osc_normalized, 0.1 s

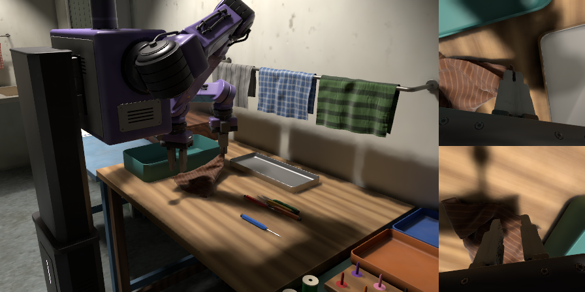R 273 57 77, 0 0 -100, -49 87 0, 27. L 478 76 87, 0 0 -100, 90 -43 0, 2. Base. Camera -330 -939 536, 58 75 -32, 79 -62 -1

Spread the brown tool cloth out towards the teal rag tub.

[0.013, 0.055, -0.007, 0.000, 0.000, -0.084, 0.42, 0.000, 0.000, 0.000, 0.000, 0.000, 0.000, 0.92, 0.000, 0.000, 0.000]
